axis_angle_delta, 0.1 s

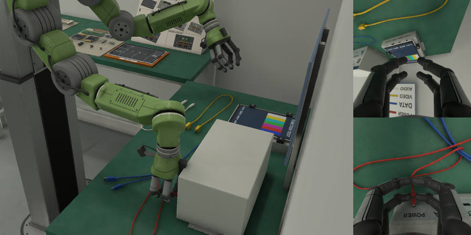R 551 -265 31, 1 0 -100, 2 100 0, 0, tips 18 -6 131, 18 6 131, -18 12 129, -18 -8 130. L 544 304 191, 62 -25 -74, 38 93 0, 20, tips 18 18 147, 18 -18 147, -18 -18 147, -18 18 147. Base. Camera 859 -959 769, -32 78 -54, 91 40 3

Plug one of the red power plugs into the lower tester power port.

right position: 0.4 0.0 0.2; rotation: -0.20 -0.98 0.00 0.1; thumb: 0.0 2.1 -1.8; index: 0.0 -3.1 -2.9; middle: 0.0 -2.8 -2.3; ring: 0.0 2.8 -2.4
left position: 0.0 0.0 0.0; thumb: 0.0 0.0 0.0; index: 0.0 0.0 0.0; middle: 0.0 0.0 0.0; ring: 0.0 0.0 0.0
base: 0.0 0.0 0.0
